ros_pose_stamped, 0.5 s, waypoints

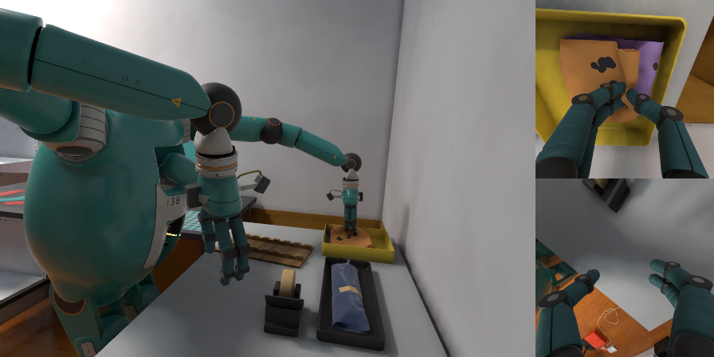R 361 -340 201, -1 21 -98, 64 -75 -16, 70, tips 0 -44 145, 12 43 146, -12 43 147. L 626 377 53, 7 0 -100, 5 100 1, 0, tips 0 10 145, 12 -5 146, -12 -5 147. Base. Camera 507 -841 420, -15 97 -17, 99 16 5
right_pose: {position: {x: 0.3606, y: -0.3400, z: 0.2007}, orientation: {x: -0.934, y: -0.341, z: -0.032, w: 0.099}}
right_gripper: {position: 0.0697}
right_thumb: {thumb_x: 0.0000, thumb_y: -0.0441, thumb_z: 0.1454}
right_index: {index_x: 0.0115, index_y: 0.0426, index_z: 0.1464}
right_middle: {middle_x: -0.0115, middle_y: 0.0426, middle_z: 0.1468}
left_pose: {position: {x: 0.6262, y: 0.3769, z: 0.0533}, orientation: {x: 0.028, y: 0.999, z: 0.003, w: 0.035}}
left_gripper: {position: 0.0000}
left_thumb: {thumb_x: 0.0000, thumb_y: 0.0102, thumb_z: 0.1452}
left_index: {index_x: 0.0115, index_y: -0.0052, index_z: 0.1464}
left_middle: {middle_x: -0.0115, middle_y: -0.0047, middle_z: 0.1466}
base: {forward: 0.0000, left: 0.0000, turn_left: 0.000}

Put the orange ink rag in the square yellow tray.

right_pose: {position: {x: 0.3605, y: -0.3398, z: 0.2005}, orientation: {x: -0.934, y: -0.341, z: -0.032, w: 0.099}}
right_gripper: {position: 0.0703}
right_thumb: {thumb_x: 0.0000, thumb_y: -0.0436, thumb_z: 0.1452}
right_index: {index_x: 0.0115, index_y: 0.0433, index_z: 0.1462}
right_middle: {middle_x: -0.0115, middle_y: 0.0433, middle_z: 0.1466}
left_pose: {position: {x: 0.6265, y: 0.3782, z: 0.0482}, orientation: {x: 0.027, y: 0.999, z: 0.003, w: 0.036}}
left_thumb: {thumb_x: 0.0000, thumb_y: -0.0048, thumb_z: 0.1378}
left_index: {index_x: 0.0115, index_y: 0.0061, index_z: 0.1410}
left_middle: {middle_x: -0.0115, middle_y: 0.0066, middle_z: 0.1412}
base: {forward: -0.0001, left: 0.0000, turn_left: 0.000}
